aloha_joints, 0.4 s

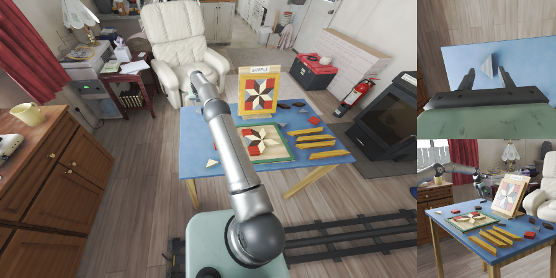R joints -12 69 -5 36 3 62 9, 806 129 66, 23 0 -97, 0 -100 0, 54. Torso joints 464. Base. Camera 8 143 689, 62 -6 -78, -10 -99 0
[-0.206, 1.196, -0.090, 0.634, 0.049, 1.081, 0.165, 0.49, 0.464, 0.000, 0.000, 0.000]

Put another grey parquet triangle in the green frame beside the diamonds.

[-0.209, 1.218, -0.091, 0.599, 0.047, 1.085, 0.164, 0.49, 0.464, 0.000, 0.000, 0.000]
